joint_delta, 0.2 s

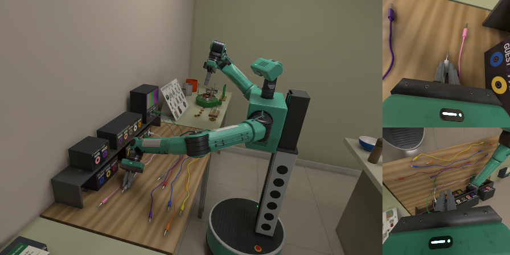R joints 124 14 -72 98 -62 88 -84, 410 92 453, 15 34 -93, 0 94 35, 5. L joints 92 51 -114 75 -123 90 121, 664 587 16, -2 70 -71, 100 2 0, 12. Torso joints 598. Base. Camera 173 1435 785, 20 -89 -42, -96 -25 8

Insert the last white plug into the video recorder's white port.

R500500500501500500500502 L507505501513500509502488 B500500500
